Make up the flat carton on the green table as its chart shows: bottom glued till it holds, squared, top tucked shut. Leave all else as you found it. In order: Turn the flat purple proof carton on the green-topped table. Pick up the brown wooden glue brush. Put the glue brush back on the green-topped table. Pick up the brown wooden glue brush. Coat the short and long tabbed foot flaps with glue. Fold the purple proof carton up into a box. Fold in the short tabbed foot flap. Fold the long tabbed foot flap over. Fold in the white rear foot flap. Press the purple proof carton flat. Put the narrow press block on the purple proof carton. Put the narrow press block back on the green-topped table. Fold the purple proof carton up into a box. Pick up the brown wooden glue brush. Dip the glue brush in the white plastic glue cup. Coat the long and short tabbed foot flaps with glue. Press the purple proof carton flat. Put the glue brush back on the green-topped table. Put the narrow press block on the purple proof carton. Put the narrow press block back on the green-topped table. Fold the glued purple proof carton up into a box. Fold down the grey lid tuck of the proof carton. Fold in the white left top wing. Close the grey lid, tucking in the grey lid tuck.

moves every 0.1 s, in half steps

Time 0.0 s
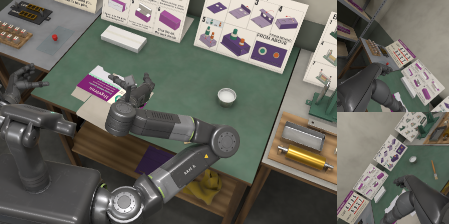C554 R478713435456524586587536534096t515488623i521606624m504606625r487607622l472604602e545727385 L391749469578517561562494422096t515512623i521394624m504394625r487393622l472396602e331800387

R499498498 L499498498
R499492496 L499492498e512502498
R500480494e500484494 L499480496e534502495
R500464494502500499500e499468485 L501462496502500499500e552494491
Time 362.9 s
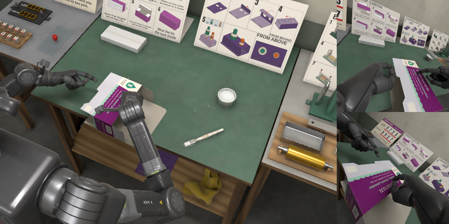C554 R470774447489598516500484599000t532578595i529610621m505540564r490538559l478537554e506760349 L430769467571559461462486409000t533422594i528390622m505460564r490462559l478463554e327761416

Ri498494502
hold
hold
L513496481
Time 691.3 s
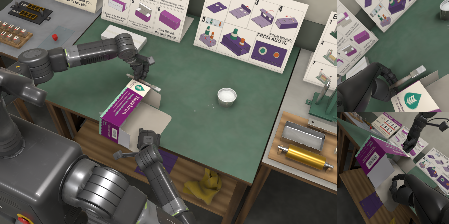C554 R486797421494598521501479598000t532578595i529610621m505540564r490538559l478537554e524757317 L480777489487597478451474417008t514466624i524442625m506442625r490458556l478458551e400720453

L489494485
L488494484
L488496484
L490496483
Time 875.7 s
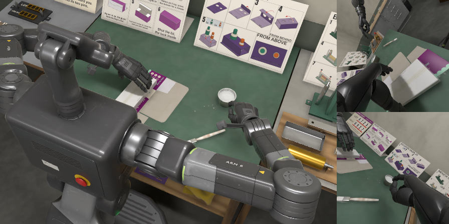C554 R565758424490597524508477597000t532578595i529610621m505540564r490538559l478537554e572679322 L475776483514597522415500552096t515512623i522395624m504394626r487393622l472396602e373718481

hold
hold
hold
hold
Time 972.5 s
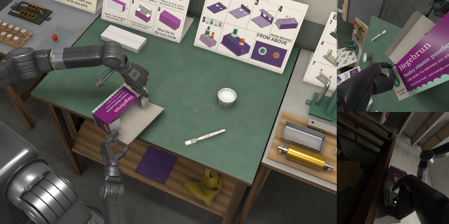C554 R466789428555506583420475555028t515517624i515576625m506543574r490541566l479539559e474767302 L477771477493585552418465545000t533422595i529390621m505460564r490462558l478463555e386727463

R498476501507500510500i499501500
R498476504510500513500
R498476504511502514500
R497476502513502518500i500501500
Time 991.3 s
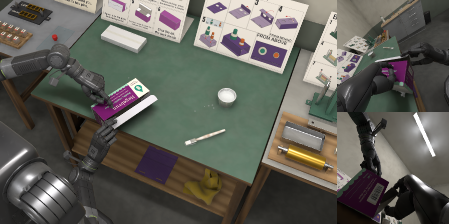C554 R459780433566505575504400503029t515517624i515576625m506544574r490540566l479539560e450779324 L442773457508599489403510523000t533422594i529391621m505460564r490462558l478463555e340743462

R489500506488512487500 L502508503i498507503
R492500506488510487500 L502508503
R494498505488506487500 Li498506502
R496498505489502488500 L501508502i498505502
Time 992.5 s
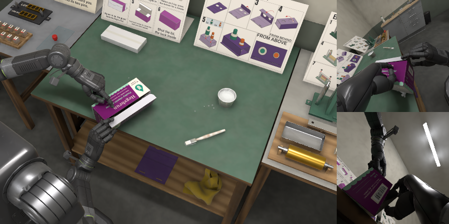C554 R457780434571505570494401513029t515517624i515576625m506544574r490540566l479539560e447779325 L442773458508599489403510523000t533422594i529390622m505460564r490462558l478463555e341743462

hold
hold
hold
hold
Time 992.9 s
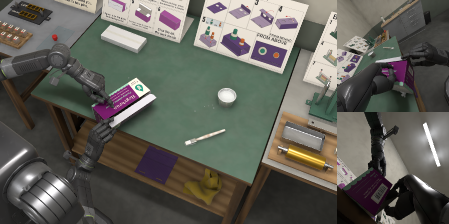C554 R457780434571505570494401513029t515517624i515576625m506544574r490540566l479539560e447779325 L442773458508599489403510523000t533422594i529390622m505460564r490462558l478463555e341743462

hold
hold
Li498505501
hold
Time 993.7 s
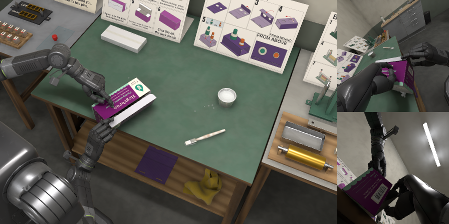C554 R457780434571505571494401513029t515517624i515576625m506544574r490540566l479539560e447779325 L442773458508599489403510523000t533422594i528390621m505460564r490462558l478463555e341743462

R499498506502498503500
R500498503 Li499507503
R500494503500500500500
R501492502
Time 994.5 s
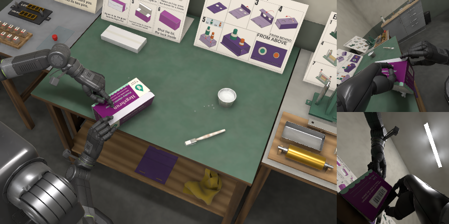C554 R457777435570505571492401515029t515517624i515576625m506544574r490540566l479539560e448779324 L442773458508599489403510523000t533422594i529391622m505460564r490462558l478463555e341743462

R500494503498500497500
R500494503
R500494503498500497500
R500496503
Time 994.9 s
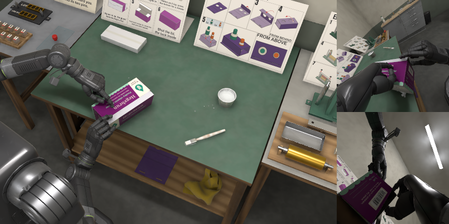C554 R456776435570505571491402516029t515517624i515576625m506544574r490540566l479539560e448779324 L442773458508599489403510523000t533422594i529390622m505460564r490462558l478463555e341743462

hold
R501498502
hold
Li499505501
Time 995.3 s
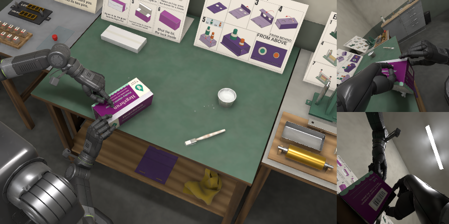C554 R456776436570505571490402516029t515517624i515576625m506544574r490540566l479539560e448779324 L442773458508599489403510523000t533422594i529390622m505460564r490462558l478463555e341743462

hold
hold
hold
hold
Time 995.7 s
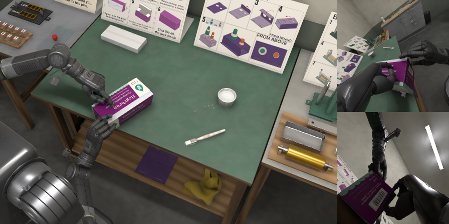C554 R456776436570505571490402516029t515517624i515576625m506544574r490540566l479539559e448779324 L442773458508599489403510523000t533422594i529390621m505460564r490462558l478463555e341743462

hold
hold
Li499506502
hold
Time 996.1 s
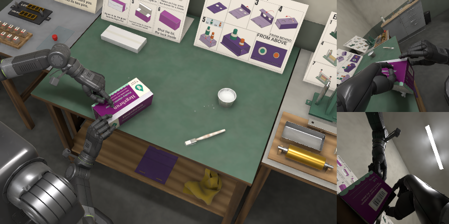C554 R456776436570505571490402516029t515517624i515576625m506544574r490540566l479539559e448779324 L442773458508599489403510523000t533422594i529390621m505460564r490462558l478463555e341743462

hold
Li499506503
hold
hold
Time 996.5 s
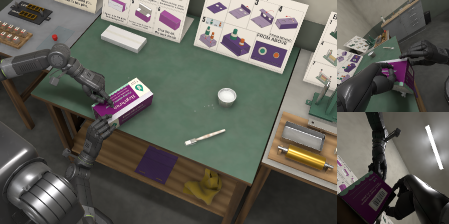C554 R456776436570505571490402516029t515517624i515576625m506544574r490540566l479539560e448779324 L442773458508599489403510523000t533422594i529391622m505460564r490462558l478463555e341743462

Li499505502
hold
Li499504501
R500494500
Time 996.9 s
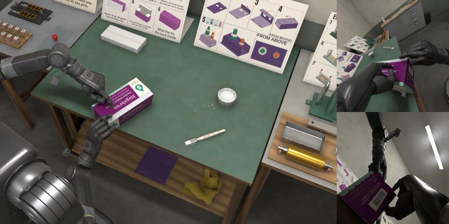C554 R456776436570505571490402516029t515517624i515576625m506544574r490540566l479539560e448779324 L442773458508599489403510523000t533422594i529390622m505460564r490462558l478463555e341743462

R500490500501500502500
R500486503
R500486503501500502500
R500486503501500502500e502498503
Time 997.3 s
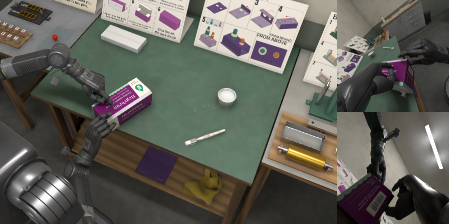C554 R456774436570505571491402516029t515517624i515576625m506544574r490540566l479539560e447779324 L442773458508599489403510523000t533422594i529390621m505460564r490462558l478463555e341743462

R500486503e502498503
R498488504e501500504
R498490504e498502504
R498492504
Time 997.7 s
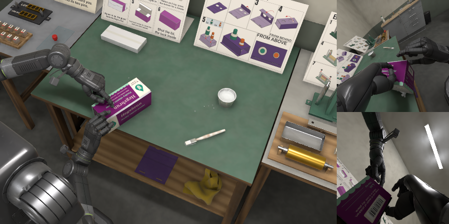C554 R455772437570505571492402515029t515517624i515576625m506544574r490540566l479539560e447779324 L442773458508599489403510523000t533422594i529390621m505460564r490462558l478463555e341743462

R498492504
R496494505499500498500
R496494505
R498496504498500497500 Li500505502
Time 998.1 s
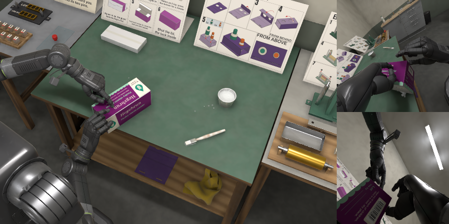C554 R454771438570505571491402516029t515516624i515576625m506544574r490540566l479539559e447779325 L442773458508599489403510523000t533422594i529390621m505460564r490462558l478463555e341743462

R498496504
R496498505
R498496507497500500500t501502500
R498498507
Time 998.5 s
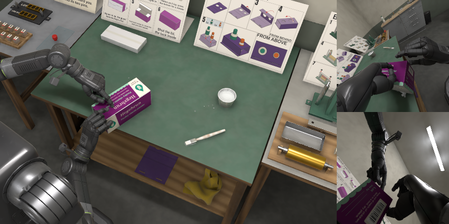C554 R453770438571505571489402518030t513515624i515576625m506544574r490540566l479539560e446779325 L442773458508599489403510523000t533422594i529391622m505460564r490462558l478463555e341743462

R496498505499500498500t503503500
R496498505499500498500
Rt505504500
Rt506504500
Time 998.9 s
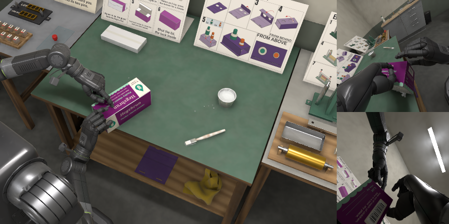C554 R453770439571505570488403519030t512515624i515576625m506544574r490540566l479539560e446779326 L442773458508599489403510523000t533422594i529391622m505460564r490462558l478463555e341743462

Rt506505500 Li500503501
Rt507505500
hold
Rt507506500 Li500502500
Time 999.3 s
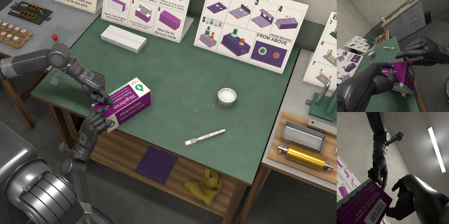C554 R453770439571505570488403519030t513515624i515576625m506544574r490540566l479539560e446779326 L442773458508599489403510523000t533422594i528391622m505460564r490462558l478463555e341743462

hold
hold
Rt506506500 Li501503501
Li501501501
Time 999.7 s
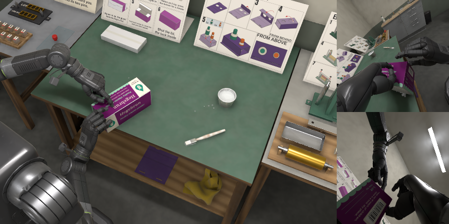C554 R453770439571505570488403519029t515516625i515576625m506544574r490540566l479539560e446779326 L442773458508599490403510523000t533422594i528392621m505460564r490462558l478463555e341743462

Rt506506500
Rt506507499 Li501502501
Li501501501
R503498500504500502500
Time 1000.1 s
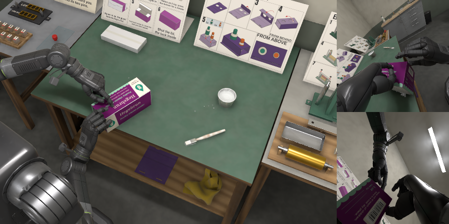C554 R453770439571505570488403519029t515517624i515576625m506544574r490540566l479539559e446779326 L442773458508599490403510523000t533422594i528391622m505460564r490462558l478463555e341743462

R506498495506500505500
R508496491508500507500 Li502501500
R512498489509500508500 Li502500500
R513500488508500507500t503504500
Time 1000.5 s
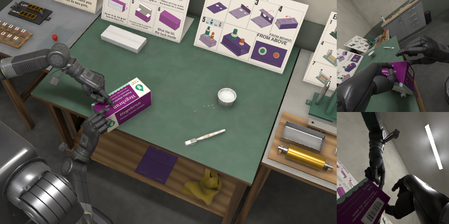C554 R454770437571505571492401515025t519521624i515576625m506544574r490540566l479539559e446779325 L442773458508599489403510523000t533422594i529390622m505460564r490462558l478463555e341743462

R516504485505502506500t501503500
R518504481t499501500 Li501501500
R519506478502500503500t496496500
R517504482t496495500
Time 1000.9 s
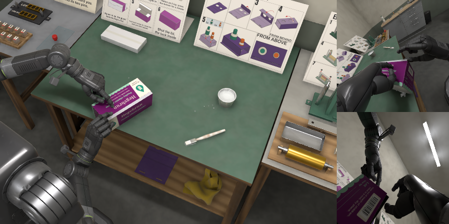C554 R457771434571505571495401513025t517520624i515576625m506544574r490540566l479539560e447779323 L442773458508599489403510523000t533422594i530389621m505460564r490462558l478463555e341743462

Li500502501
hold
Li499503501
hold
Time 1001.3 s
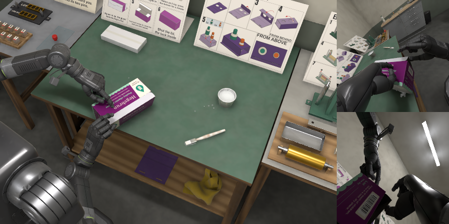C554 R458771433571505571495401512028t516518624i515576625m506544574r490540566l479539560e448779322 L442773458508599489403510523000t533422594i529389621m505460564r490462558l478463555e341743462

R502500499
hold
Li499504501
hold
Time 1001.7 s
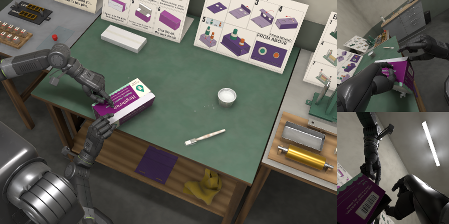C554 R458771433571505571495401512028t516518624i515576625m506544574r490540566l479539560e448779322 L442773458508599489403510523000t533422594i529389620m505460564r490462558l478463555e341743462

Li499504502
Li499505502
hold
hold
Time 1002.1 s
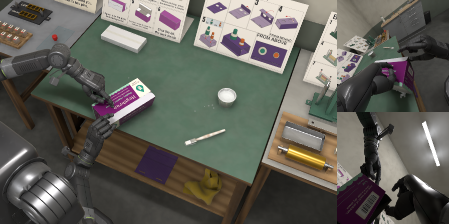C554 R458771433571505571495401512028t516518624i515576625m506544574r490540566l479539560e448779322 L442773458508599489403510523000t533422594i529390621m505460564r490462558l478463555e341743462

R500500503500502500500
R496500508 L502508499i499505502
R493500510499504498500 L502510499
R493500510
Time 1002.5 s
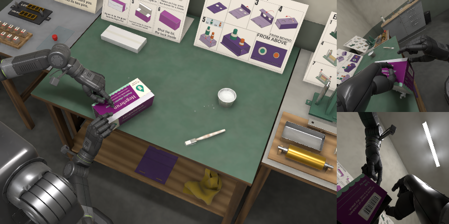C554 R457772434572505569494401513028t516518624i515576625m506544574r490540566l479539560e447779323 L442773458508599489403510523000t533422594i529390621m505460564r490462558l478463555e341743462

R494498509498502497500 L500512497
R494496509 L502512496
R494496509496500498500
R494496509 Li500505503
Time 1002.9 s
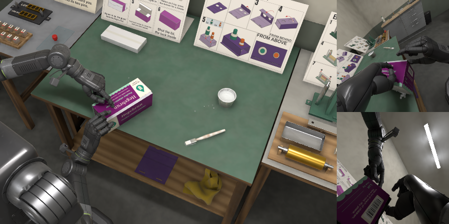C554 R455771436572505569493401515028t515518624i515576625m506544574r490540566l479539560e445779325 L442773458509599489403511523000t533422594i528390621m505460564r490462558l478463555e341743462

R496496508496500498500e502500506
R496494508
R498496507498500497500 Li501503501
R496496505 Li501504502
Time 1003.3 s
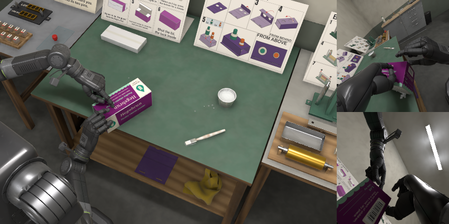C554 R454770438573505569491402516028t515517624i515576625m506544574r490540566l479539560e445779326 L442773458509599489403511523000t533422594i528390622m505460564r490462558l478463555e341743462

R498498504498500497500 Li501504501
R496498505
R498498507496500498500
R498498507
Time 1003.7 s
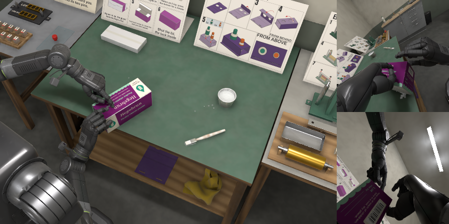C554 R453770439573505568489402518029t513516624i515576625m506544574r490540566l479539560e445779326 L442773458509599489403511523000t533422594i529390622m505460564r490462558l478463555e341743462

R498498507496500498500
R498498507
R496498508498498497500t505502501 Li501504501
R496496508
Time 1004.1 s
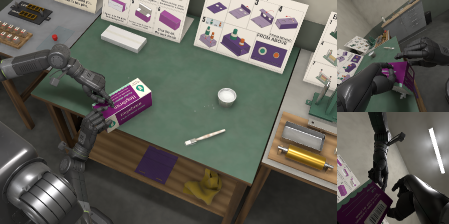C554 R452770439573505568488403520031t511515624i515576625m506544574r490540566l479539560e444779327 L442773458509599489403511523000t533422594i529391622m505460564r490462558l478463555e341743462

R496498508498498497500t507503501
R496498508t509504501
R494498509499500498500t510506500 Li501503501
R496496511499500498500
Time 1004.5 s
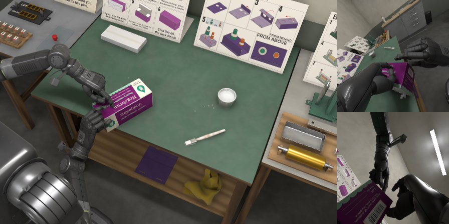C554 R452770440573505568486403522031t511514625i515576625m506544574r490540566l479539559e444779327 L442773458509599490403511522000t533422594i528391621m505460564r490462558l478463555e341743462

Rt511506500
R499498506500498500500t511507500
Rt510507499 Li503503501
Rt510508499
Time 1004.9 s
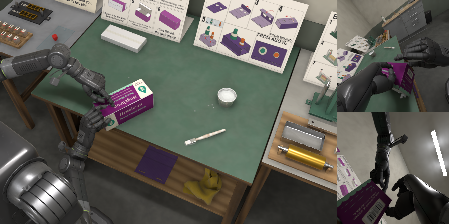C554 R451770441573505568485404523030t514515625i515576625m506544574r490540566l479539560e444779327 L442773458509599490403511522000t533422594i527391621m505460564r490462558l478463555e341743462

hold
Rt510508499
Li503503501
Rt507507499
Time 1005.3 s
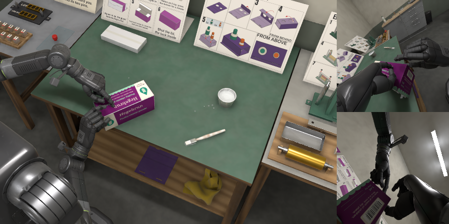C554 R451770441573505569485404523029t516517624i515576625m506544574r490540566l479539560e444779327 L442773458509599490403511522000t533422594i528390621m505460564r490462558l478463555e341743462

hold
Li504503501
Rt506507500
hold
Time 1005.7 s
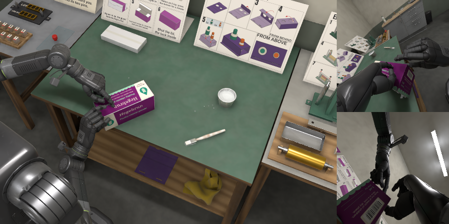C554 R451770441573505569485404523028t516517624i515576625m506544574r490540566l479539560e444779327 L442773458509599490403511522000t533422594i529390621m505460564r490462558l478463555e341743462

hold
Rt505507499
hold
hold
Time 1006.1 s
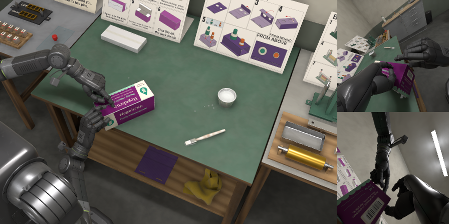C554 R451770441573505569485404523028t516517624i515576625m506544574r490540566l479539559e444779327 L442773458509599490403511522000t533422594i529390621m505460564r490462558l478463555e341743462

hold
hold
Rt505506500 Li503504502
R503496500t504506500
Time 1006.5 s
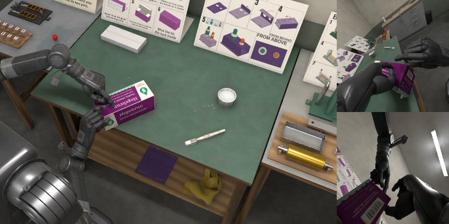C554 R451770441573505569485404523028t516517625i515576625m506544574r490540566l479539559e444779327 L442773458509599490403511522000t533422594i529390621m505460564r490462558l478463555e341743462

R503496498
R506496495
R507496492 Li502503501
R508496491t503505499
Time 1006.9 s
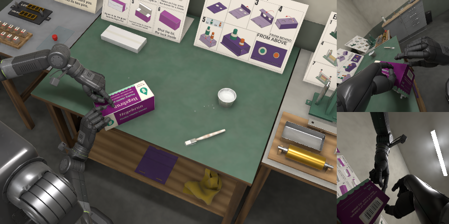C554 R452770440572505569485404523025t518520625i515576625m506544574r490540566l479539559e444779326 L442773458509599489403511522000t533422594i530389621m505460564r490462558l478463555e341743462

R507498490t502504499
R507498490t500501499
R506500491t499499500
R507500492t497495501
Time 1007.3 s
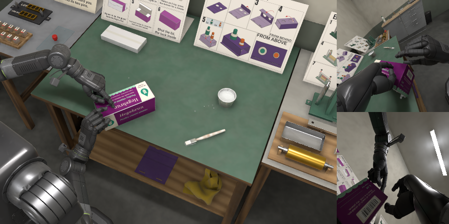C554 R453769438572505569485404522024t518522624i515576625m506544574r490540566l479539560e445779324 L442773458508599489403511522000t533422594i530388621m505460564r490462558l478463555e341743462

R508500491t497495501 Li500505502
R508498491t497496500
R507498490 Li500506502
hold
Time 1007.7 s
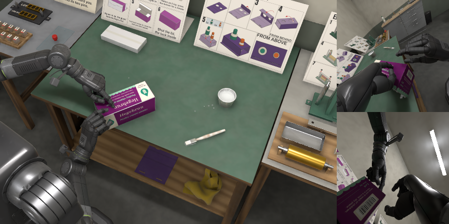C554 R454769436572505569485404522028t515517624i515576625m506544574r490540566l479539559e446779323 L442773458508599489403511522000t533422594i530389621m505460564r490462558l478463555e341743462

Li500506502
Li500507502
hold
hold
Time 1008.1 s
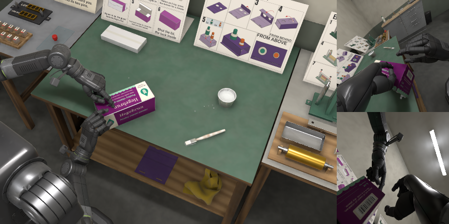C554 R454769436572505569485404522028t515517624i515576625m506544574r490540566l479539560e446779323 L443773458509599489403511522000t533422594i529389621m505460564r490462558l478463555e341743462

hold
hold
hold
Li500507503
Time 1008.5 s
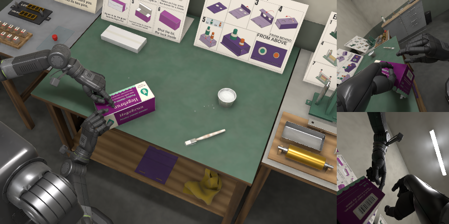C554 R454769436572505569485404522028t515517624i515576625m506544574r490540566l479539560e446779323 L443773458509599489403511522000t533422594i529389621m505460564r490462558l478463555e341743462

hold
hold
Li500508502
hold
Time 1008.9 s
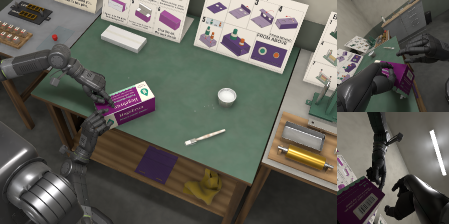C554 R454769436572505569485404522028t515517624i515576625m506544574r490540566l479539560e446779323 L443773458509599489403511523000t533422594i529390621m505460564r490462558l478463555e341743462

R501498492t500496500i500504500 L499510498
R501492472t500492500i500508500 L500506500
R504486452t500493500e514494455 L502502499i500508503
R506482441e517490445 L503498500
